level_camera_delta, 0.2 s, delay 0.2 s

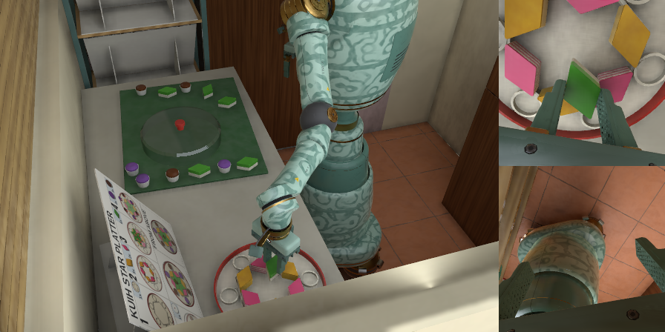R 180 1041 1731, -1 100 -1, 56 1 83, 110. L 60 970 721, 0 100 0, -69 0 72, 35. Base. Camera 1034, 0 67 74, 100 0 0

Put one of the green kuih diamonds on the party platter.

R500500500 L501514503500500500497
